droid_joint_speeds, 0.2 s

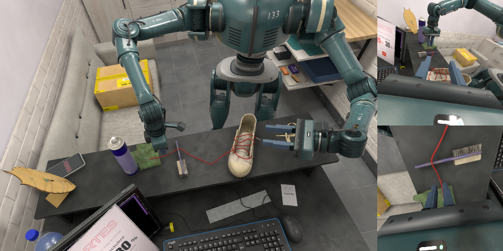R joints 107 42 -125 83 -74 68 -80, 527 -282 55, 0 0 -100, 91 42 0, 14. L joints 54 34 -43 78 -51 76 -71, 513 71 191, -14 -97 -20, -99 14 0, 44. Torso joints 486. Base. Camera 951 -30 785, -59 -19 -79, -20 98 -9

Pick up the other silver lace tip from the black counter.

[-0.23, -0.06, -0.01, -0.11, -0.04, -0.15, -0.23, 0.88, -0.01, 0.00, 0.00, 0.01, 0.00, -0.01, 0.00, 0.60, 0.002, 0.000, 0.000, 0.00]
